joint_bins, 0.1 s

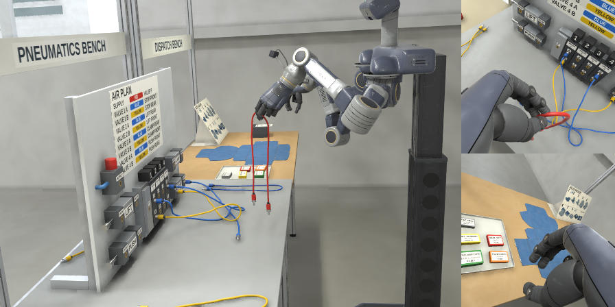R joints 31 34 10 121 -3 -105 -6, 413 -458 1152, 16 -13 -98, 77 -60 21, 27, tips 15 26 124, 24 68 126, 6 68 125, -10 40 66, -21 39 59. L joints 68 87 -57 113 71 -94 111, 493 267 1258, 38 -53 -76, -54 -79 28, 0, tips 14 -45 124, 24 -55 125, 7 -59 125, -10 -43 56, -22 -42 51. Torso joints 694. Base. Camera 323 2021 1557, 16 -96 -24, -99 -15 -5

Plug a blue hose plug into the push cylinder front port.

128 128 128 128 128 128 128 72 128 128 128 128 128 128 128 128 128 128 128 128 128 128 128 130 124 124 131 119 126 141 0 128 128 128 128 128 128 128 128 128 128 128 128 128 128 128 128 128 128 128
